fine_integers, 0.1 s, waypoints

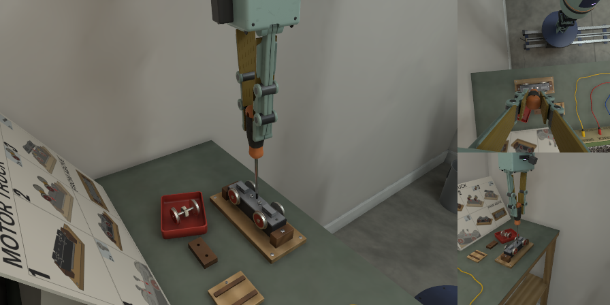R 655 -442 227, -5 4 -100, 23 97 2, 32. Camera 977 -64 477, -48 -69 -54, -82 57 0
65467,-44195,22707,-3529,-30651,-453,3170

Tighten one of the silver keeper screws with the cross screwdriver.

65495,-44189,22495,-11014,-28947,-639,10
